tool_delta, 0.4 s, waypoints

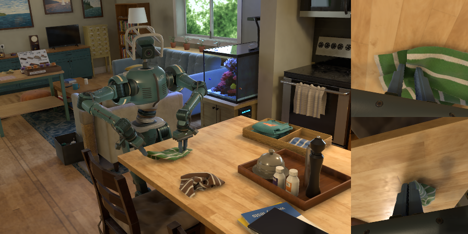R -197 771 1639, 41 86 30, -60 1 80, 2. L 2 828 1780, -5 100 3, -78 -2 -63, 20. Base. Camera 843, -2 33 94, 100 5 0

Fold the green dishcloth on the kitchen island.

R500500500500500500498 L500504501500500500485 B500500500
